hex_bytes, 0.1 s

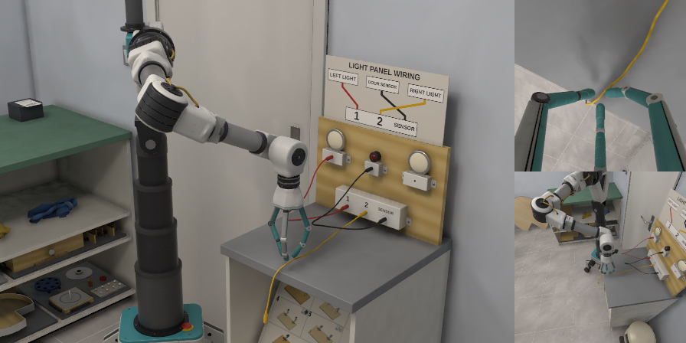R 83 887 1709, 0 100 0, 72 0 -69, 20, tips 0 -17 199, 14 8 200, -14 8 199. Base. Camera 927, 0 35 94, 100 0 0

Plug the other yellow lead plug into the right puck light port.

7F580B82880680280BE3B8008008007EB7F9800800800800800800800
